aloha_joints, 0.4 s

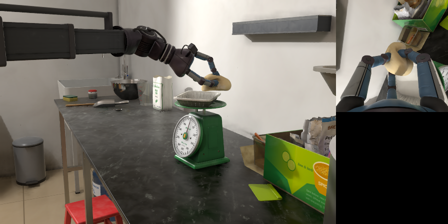R joints 18 145 145 -54 -51 -114, 844 -423 286, 40 -80 -45, -21 40 -89, 20, tips 0 -8 145, 20 11 146, -20 11 146. Torso joints 717. Camera -177 -671 397, 91 36 -21, 37 -93 0
[0.317, 0.145, 0.145, -0.950, -0.886, -1.998, 0.14, 0.000, -0.008, 0.145, 0.020, 0.011, 0.146, -0.020, 0.011, 0.146, 0.717]

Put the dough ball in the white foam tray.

[0.251, 0.157, 0.157, -0.820, -1.011, -2.029, 0.04, 0.000, -0.005, 0.144, 0.013, 0.007, 0.142, -0.013, 0.008, 0.143, 0.716]
